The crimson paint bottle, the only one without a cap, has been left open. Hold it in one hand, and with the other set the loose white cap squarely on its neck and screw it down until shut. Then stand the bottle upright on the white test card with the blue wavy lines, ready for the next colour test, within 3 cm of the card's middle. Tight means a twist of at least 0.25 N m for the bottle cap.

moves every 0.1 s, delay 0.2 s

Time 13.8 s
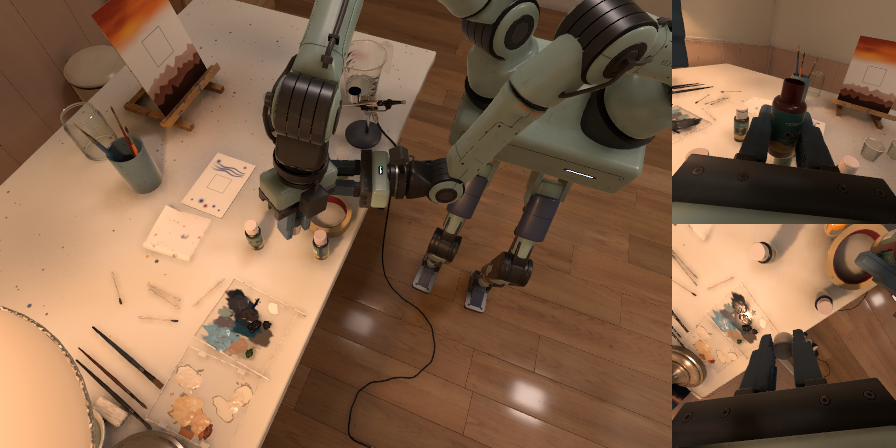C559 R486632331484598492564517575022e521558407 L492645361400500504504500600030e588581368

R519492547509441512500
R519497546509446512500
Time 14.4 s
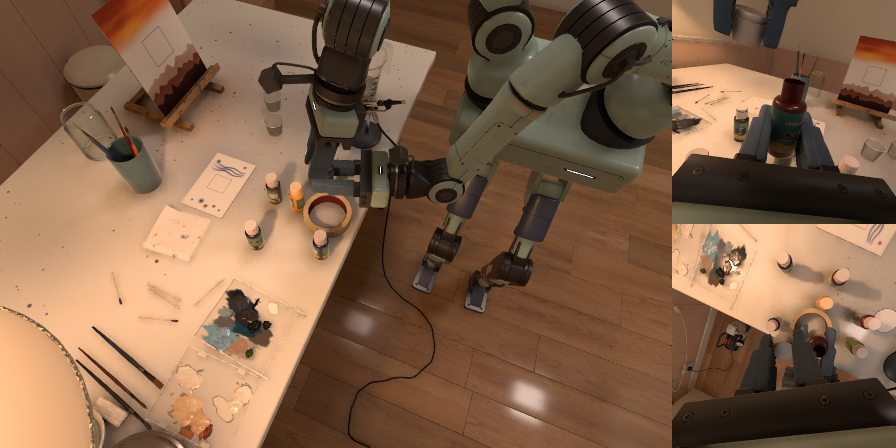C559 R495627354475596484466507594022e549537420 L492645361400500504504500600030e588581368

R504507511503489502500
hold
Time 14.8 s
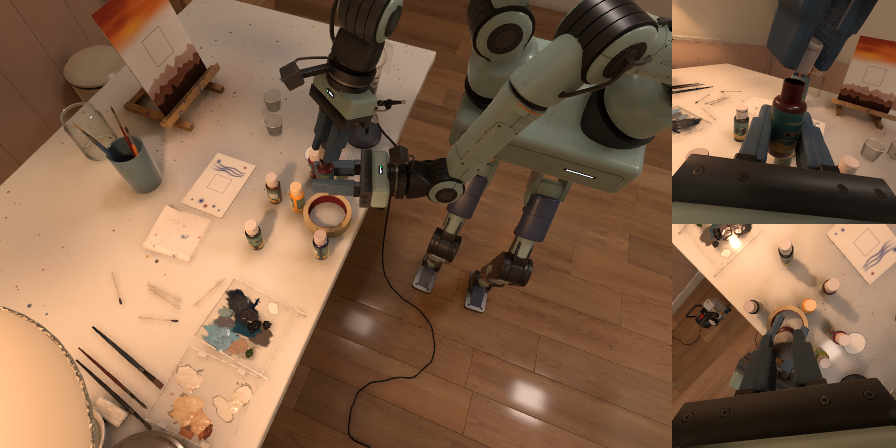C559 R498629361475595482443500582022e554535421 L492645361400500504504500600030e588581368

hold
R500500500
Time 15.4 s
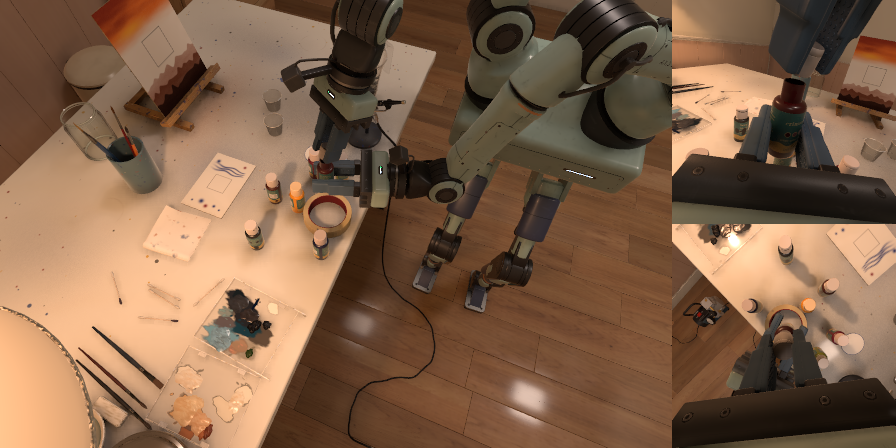C559 R498630361474595483443500582022e554536421 L492645361400500504504500600030e588581368

R500505500
R498504499
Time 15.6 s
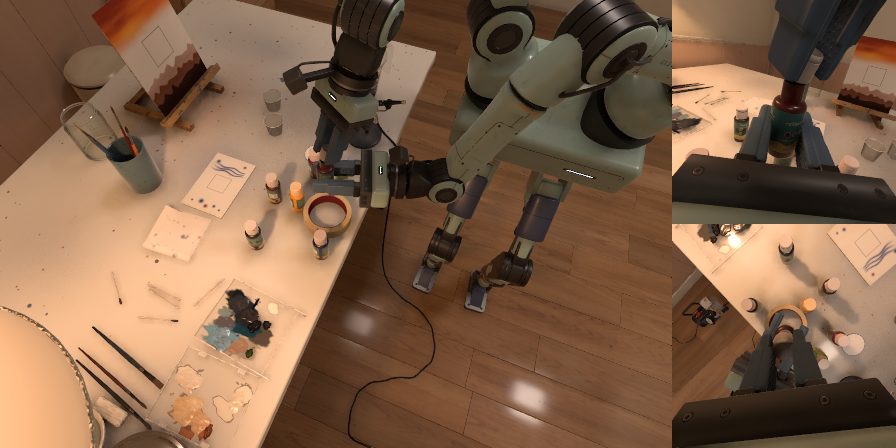C559 R498631361474595483442499582022e554536421 L492645361400500504504500600030e588581368

R497502498
R497501498502500497500
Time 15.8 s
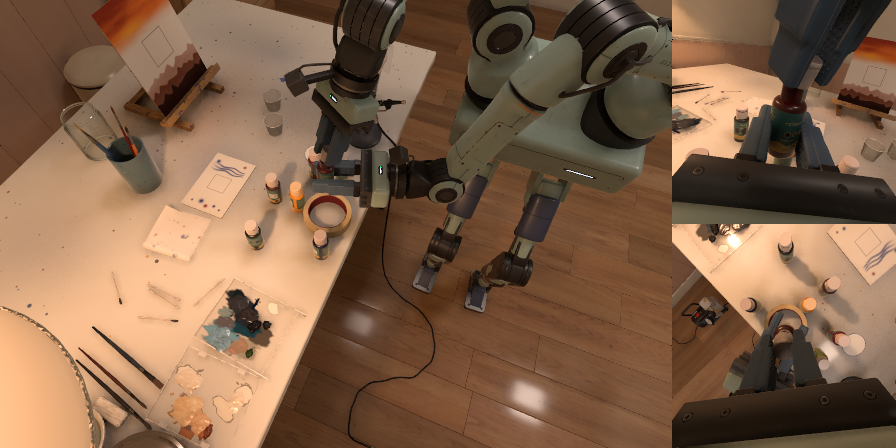C559 R498632361473595483443499582022e553536420 L492645361400500504504500600030e588581368

R498501499504500494500
R498502499507500489500
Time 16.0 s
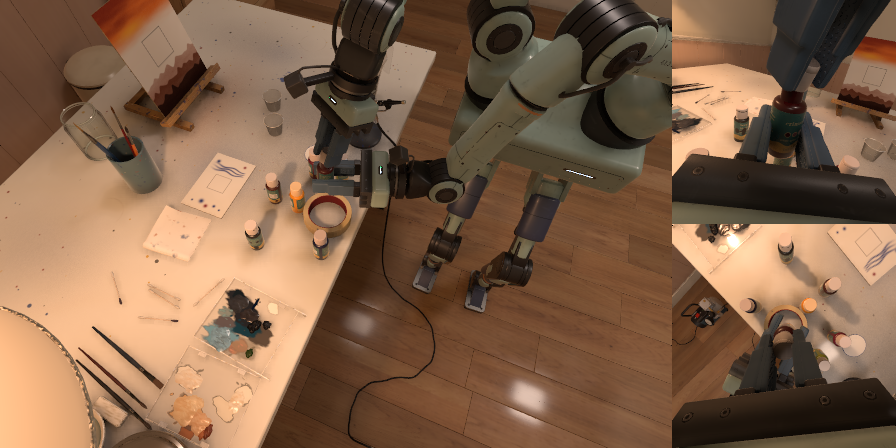C559 R498632360474595483443499582022e552536420 L492645361400500504504500600030e588581368

R499503500510500486500
R500504500511500483500
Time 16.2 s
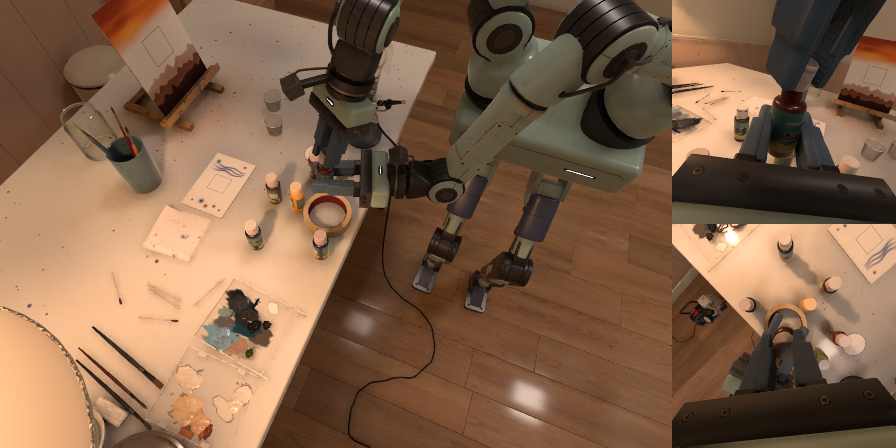C559 R497632360478597486443499582022e548538421 L492645361400501504504500600030e588581368

R500505500511500484500
R501505500
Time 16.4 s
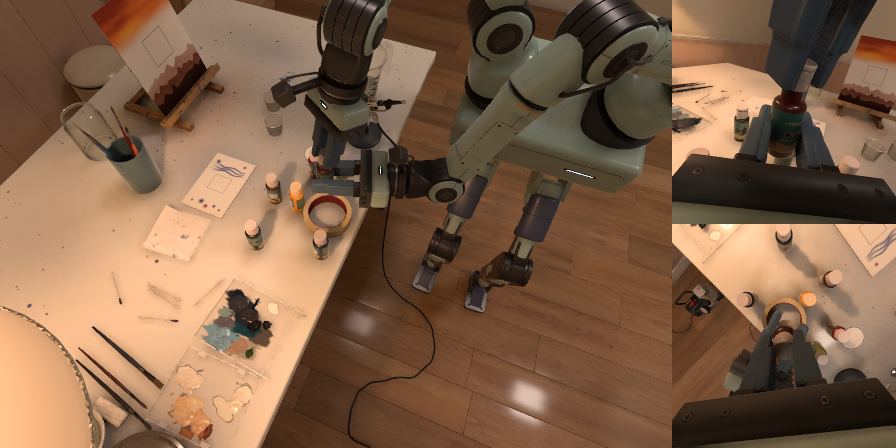C559 R497633360487599492443499582022e540541420 L492645361400500504504500600030e588581368

R501505500
R501504500
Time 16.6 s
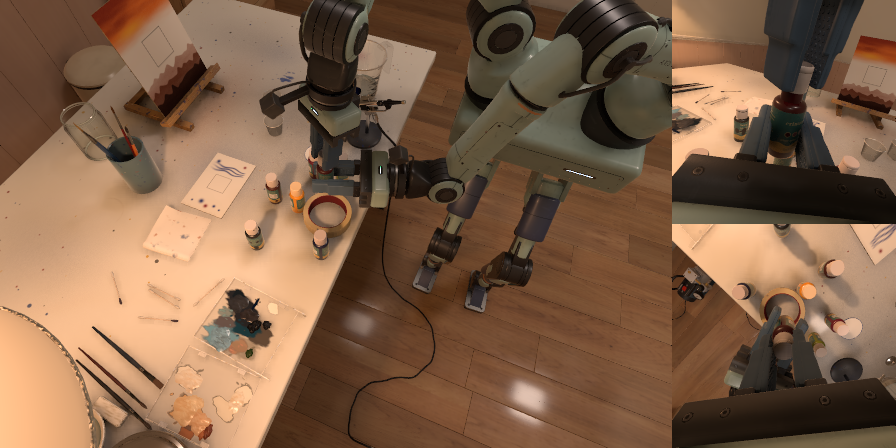C559 R497633360497600499443499582022e534545420 L492645361400500504504500600030e588581368

R501504501
hold
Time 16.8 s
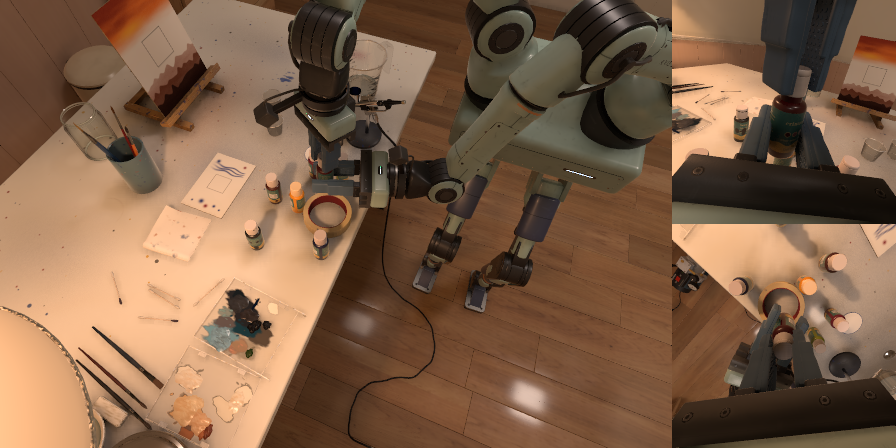C559 R497634360498600500443499582022e533546420 L492645361400500504504500600030e588581368

hold
hold
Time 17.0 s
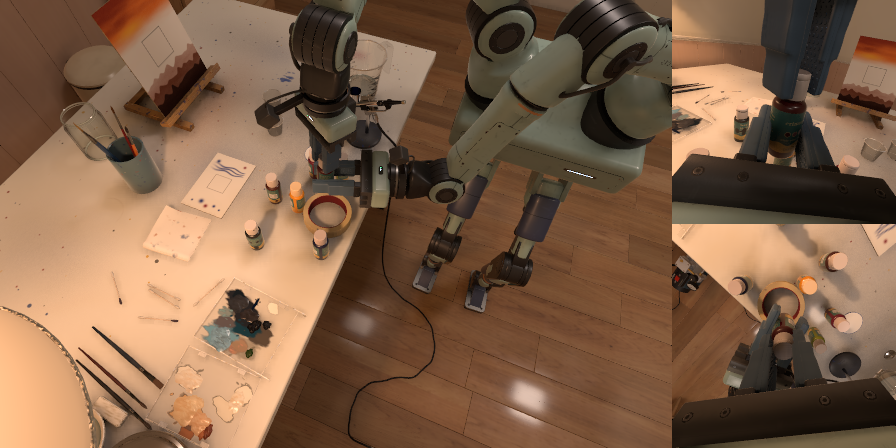C559 R498635360498600500443499582022e533546420 L492645361400500504504500600030e588581368

R500500500500516500500
R500501500499532500500
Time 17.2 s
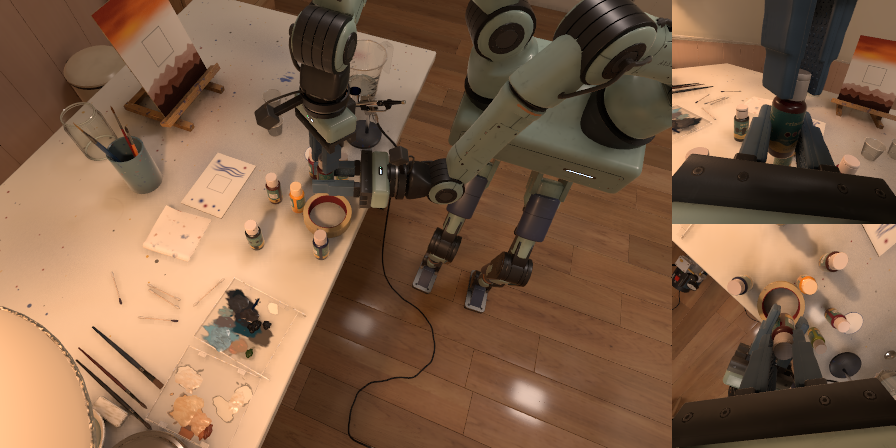C559 R498635361498600500443499582022e533546420 L492645361400500504504500600030e588581368

R500501500499550500500
R500501500499560500500
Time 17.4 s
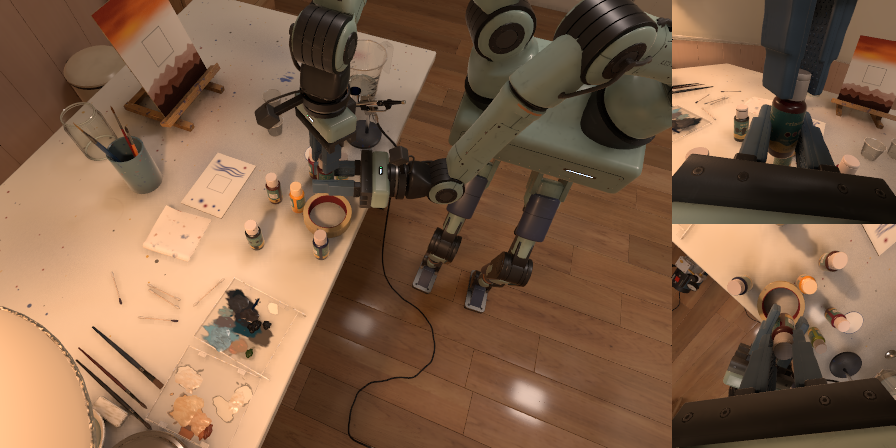C559 R498635361498600500450499587022e533546420 L492645361400500504504500600030e588581368

R500501500499566500500
R500501500499567500500
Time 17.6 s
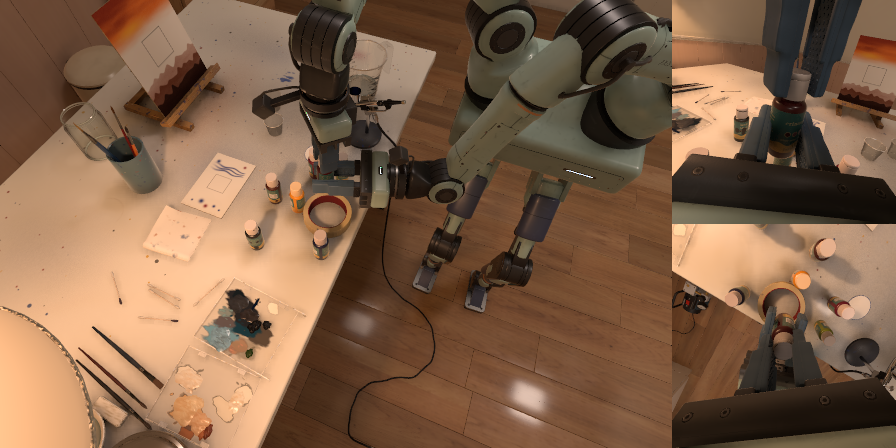C559 R498635361499600500479499598022e533545419 L492645361400500504504500600030e588581368

R500501500499567500500
R500501500499568500500
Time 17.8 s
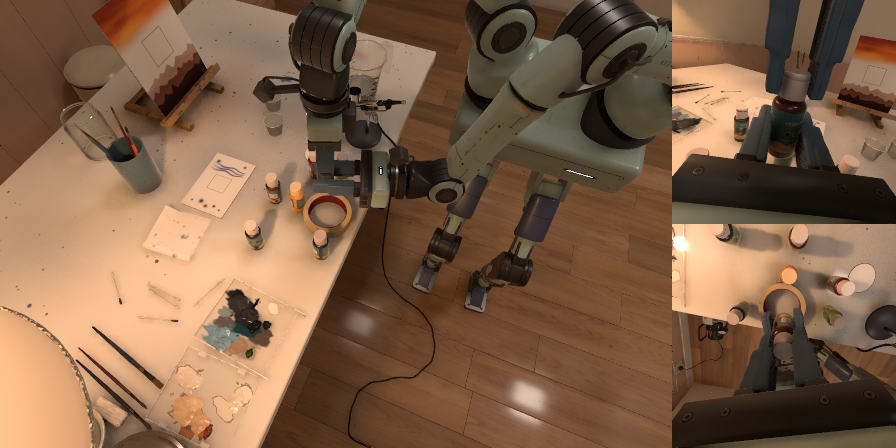C559 R498635361499600500519500598022e534545419 L492645361400500504504500600030e588581368

R500501500499568501500
R500501499499568501500
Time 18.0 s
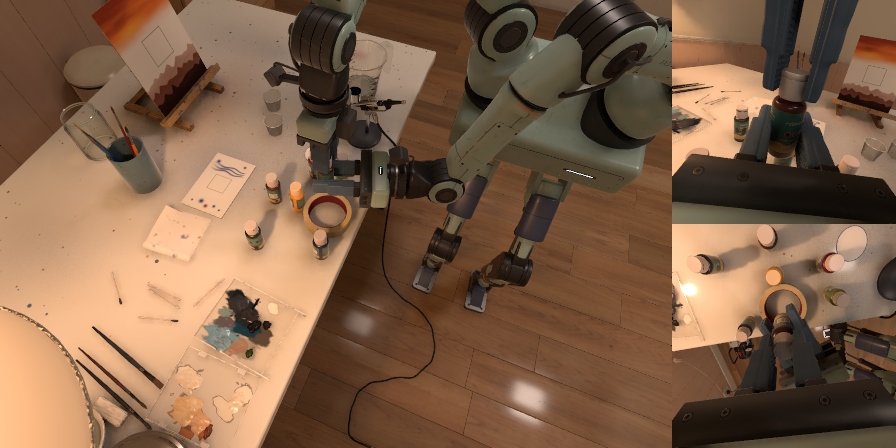C559 R498635361499600500548500588022e534545419 L492645361400500504504500600030e588581368

R500501499499568500500
R500502500499568500500
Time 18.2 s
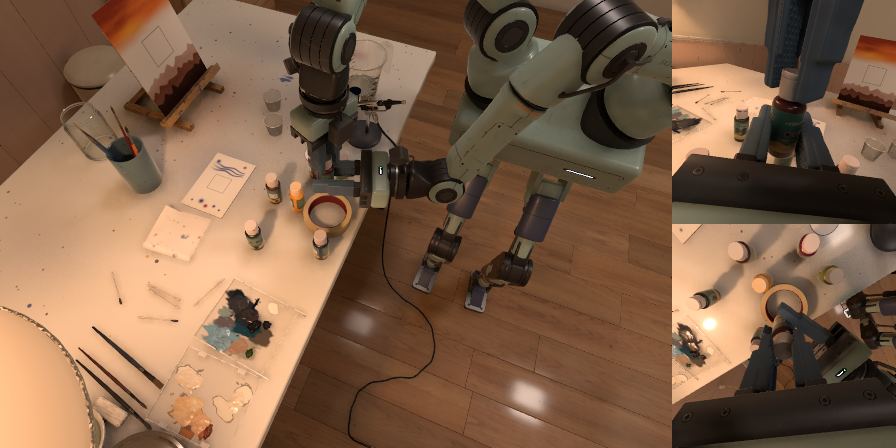C559 R498635361499600500579501561022e534545418 L492645361400500504504500600030e588581368

R500502500499568500500
R500501500499567501500
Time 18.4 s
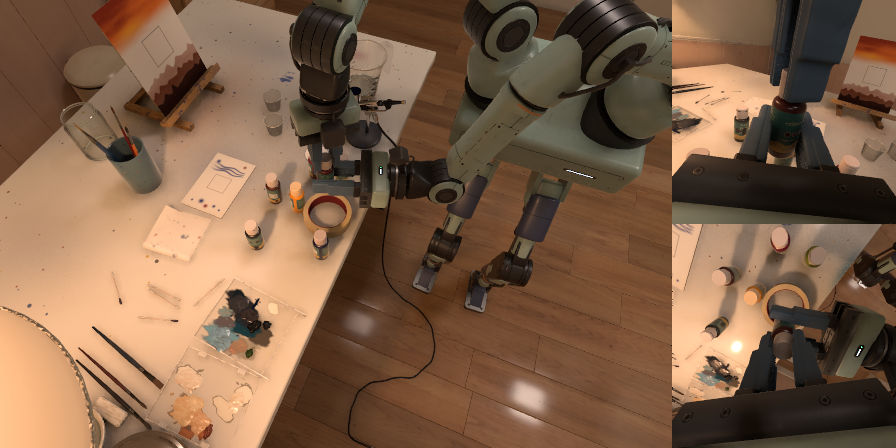C559 R498635360499600501599501515022e535545418 L492645361400500504504500600030e588581368

R500501500499567501500
R500501500499568501500e499500501
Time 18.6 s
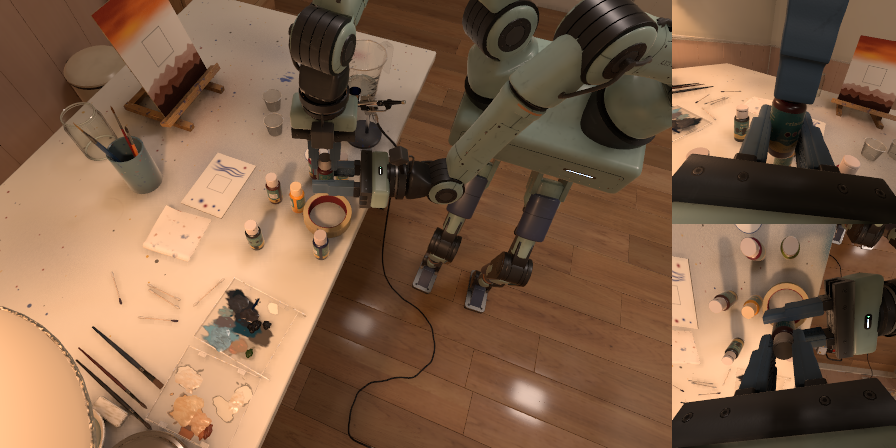C559 R498635360499600501599501484022e535545417 L492645361400500504504500600030e588581368

R499501500498568501500
R499502500498568500500
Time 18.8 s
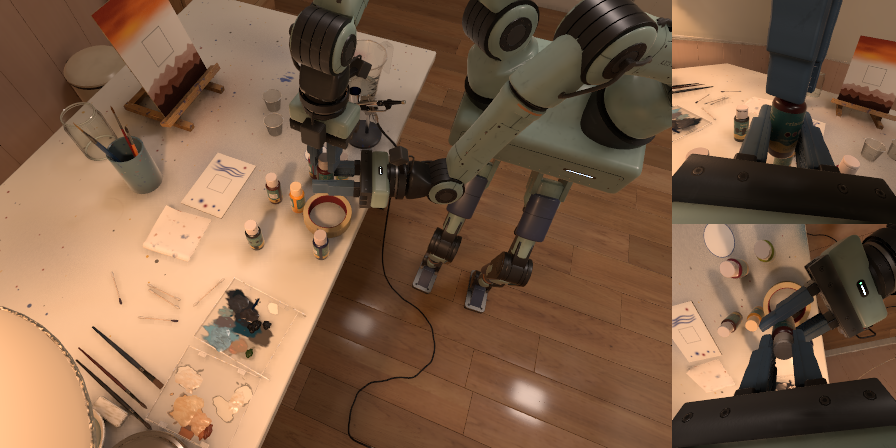C559 R498635360499600501584502446022e535545417 L492645361400500504504500600030e588581368

R499502500499568500500
R500501500499568501500
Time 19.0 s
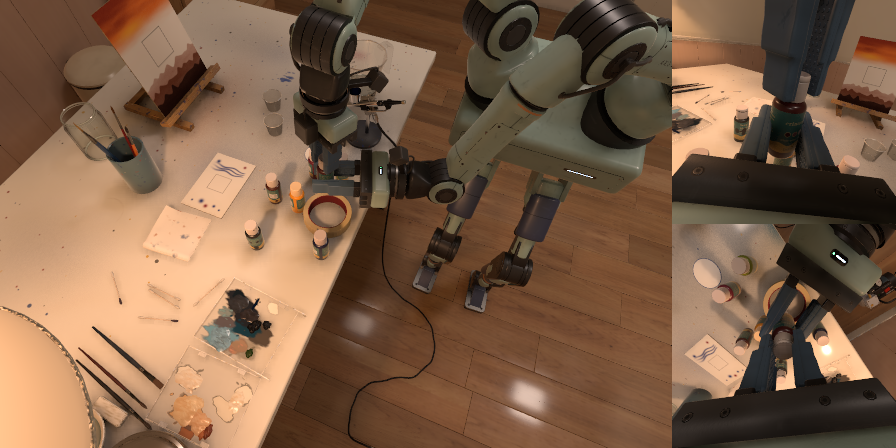C559 R498635360499600500547501412022e535545417 L492645361400500504504500600030e588581368

R500501500499568501500
R500501500499567501500
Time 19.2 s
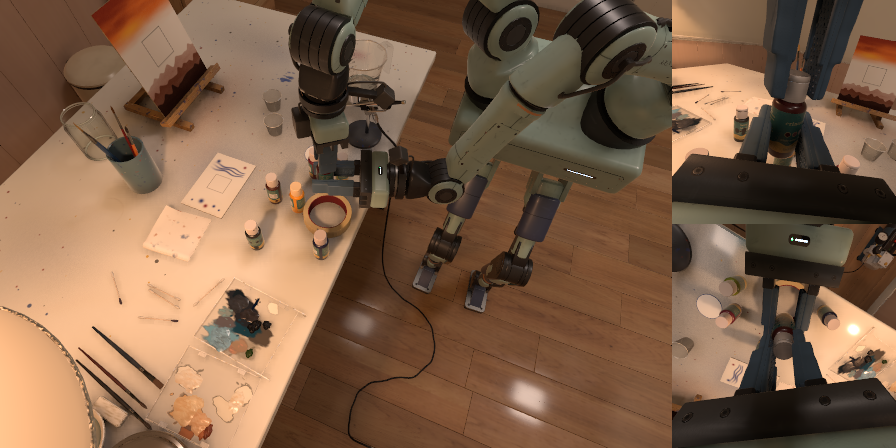C559 R497635360499600500518501402022e535545417 L492645361400500504504500600030e588581368

R500502500499567500500
R499502500499568501500
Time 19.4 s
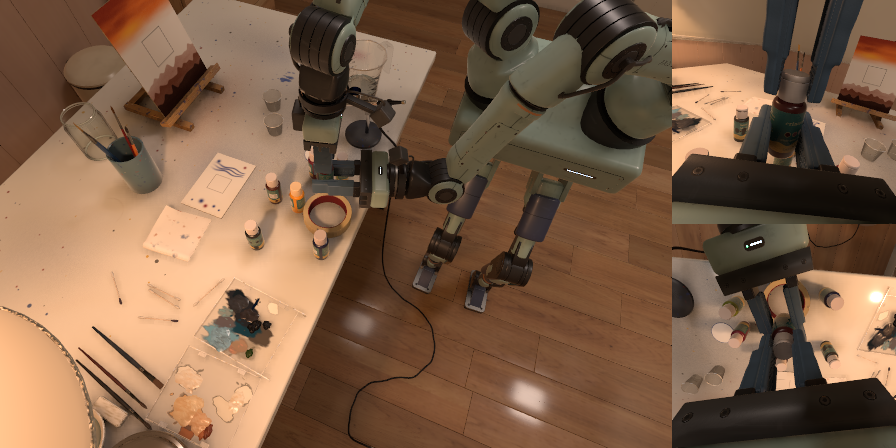C559 R498635360499600500467500406022e536544417 L492645361400500504504500600030e588581368

R500501500499568501500
R500501500499567501500
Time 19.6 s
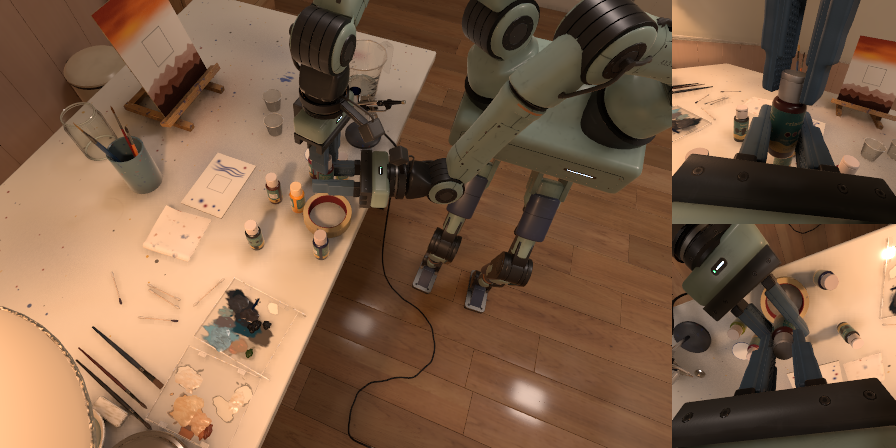C559 R498635360499600500433500426022e536544417 L492645361400500504504500600030e588581368

R500501500499560501500
R500502500499551500510
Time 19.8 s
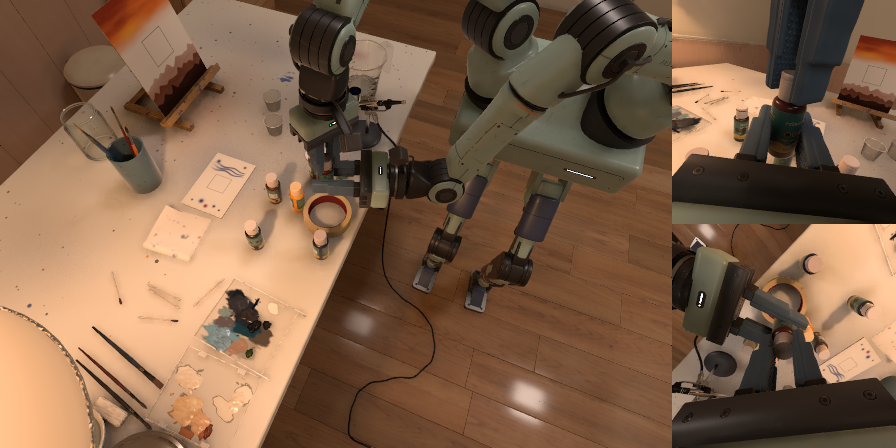C559 R497635360499600501409499459022e536544416 L492645361400500504504500600030e588581368

R500501500499533500508
R500501500
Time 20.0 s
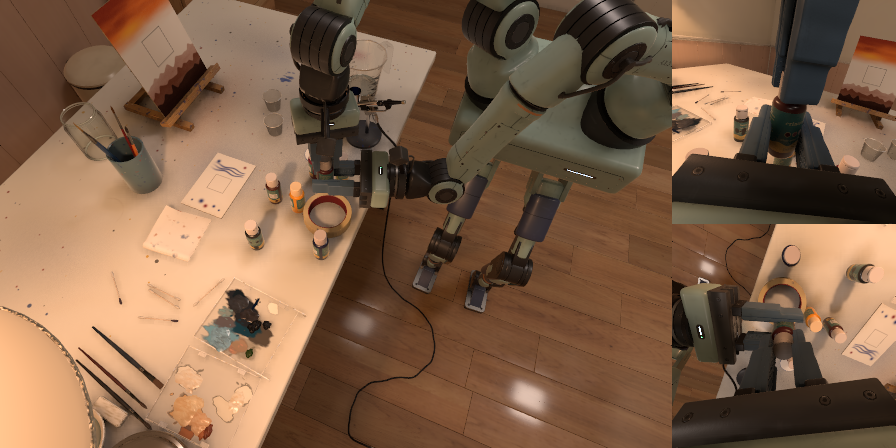C559 R498635360499600500401499486022e536544416 L492645361400500504504500600030e588581368

hold
R500500500500497500500
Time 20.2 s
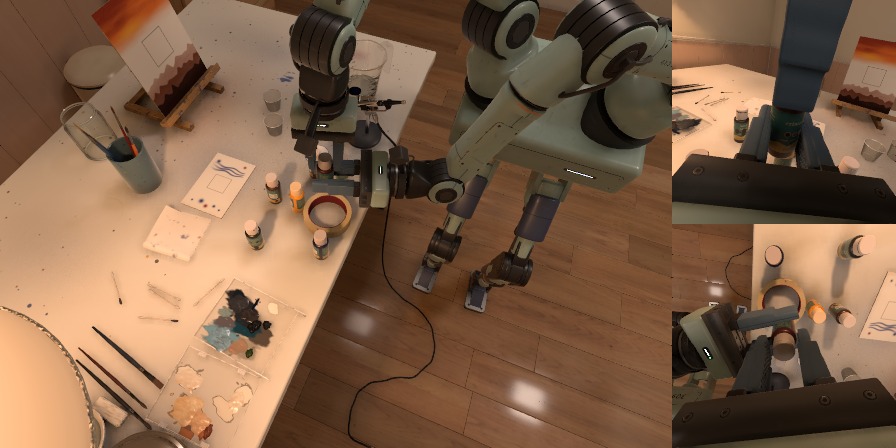C559 R498636360499600500401499514030e536544416 L492645361400500504504500600030e588581368

R500500500501478500500
R500500500501456500500
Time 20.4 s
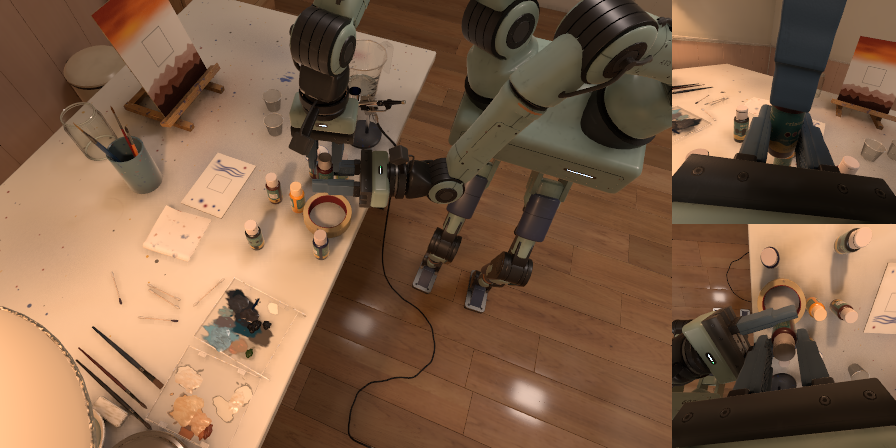C559 R498636360499600500401499515030e536544416 L492645361400500504504500600030e588581368

R500500500501440500500
R500500500501434500500
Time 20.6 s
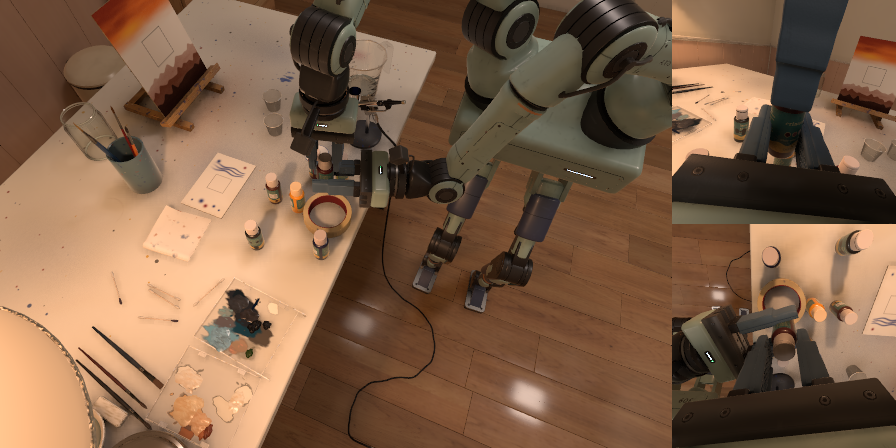C559 R498636360499600500400499502030e536544416 L492645361400500504504500600030e588581368

R499500500501433500500
R499500500501436500500e496502503
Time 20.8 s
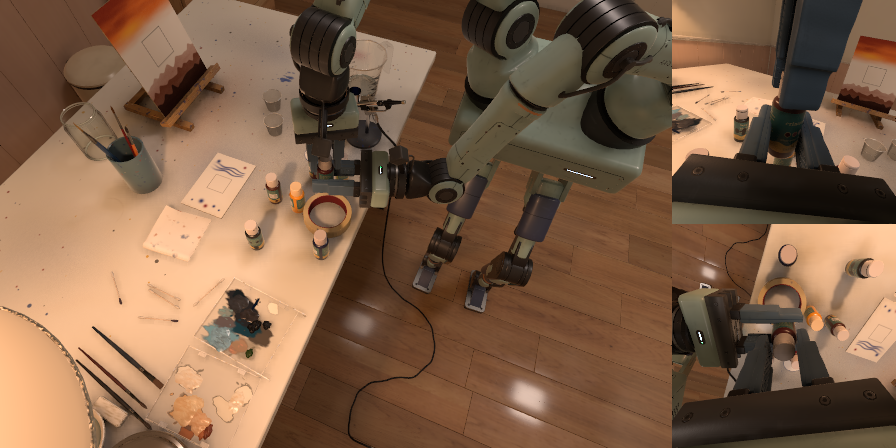C559 R498636360499600500406499465030e536544416 L492645361400500504504500600030e588581368

R500500500501455500500
hold
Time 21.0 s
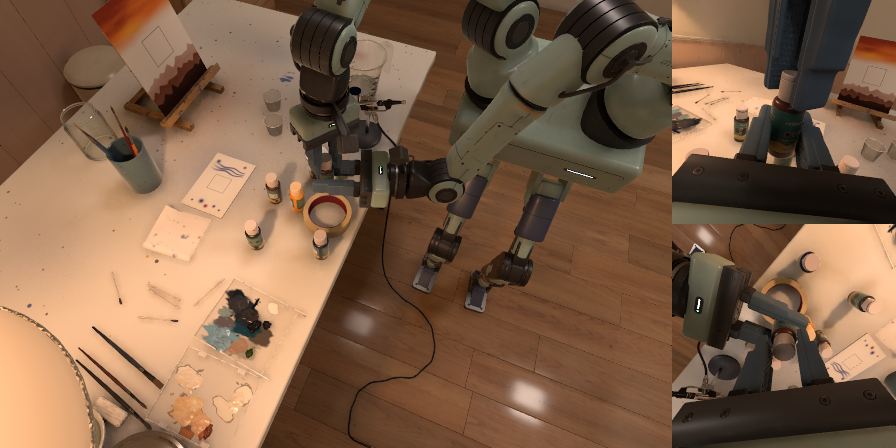C559 R497636361498600500428499431030e536544416 L492645361400500504504500600030e588581368

R500500500500493500500
R500500500500499500493
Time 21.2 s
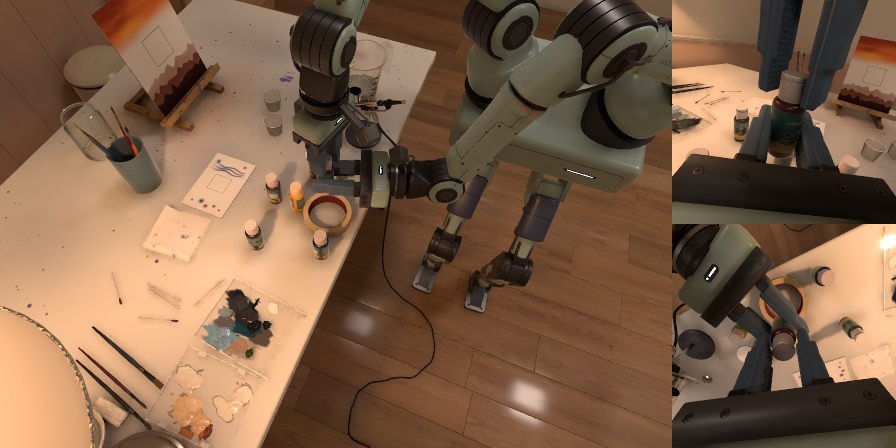C559 R497636361498600500449499414030e535544417 L492645361400500504504500600030e588581368

hold
R500500500500500500493
